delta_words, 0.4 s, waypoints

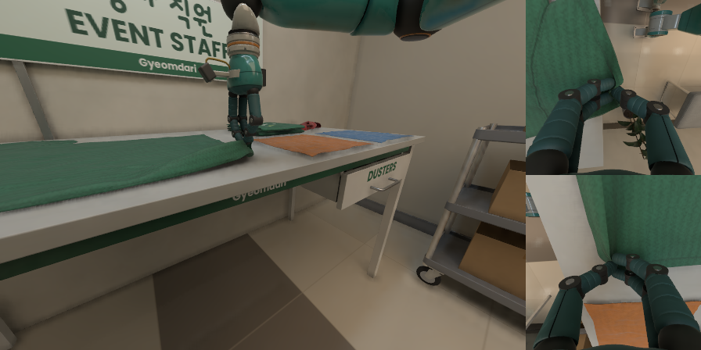R -35 54 379, 0 100 0, -56 0 83, 0, tips 0 -4 142, 12 6 145, -12 4 144. L -370 51 -4, 5 100 -8, 56 -10 -82, 0, tips 0 6 142, 12 -6 145, -12 -7 145. Base. Head -34 20. Camera 900, 0 34 94, 100 0 0

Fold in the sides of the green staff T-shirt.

R right 28 up 1 near 27t500517490i500484492m500486493 L right 27 up 2 near 27 tipnear 5 tipright 4 open 1t500481489i500515493m500516493 B500500500 E500500
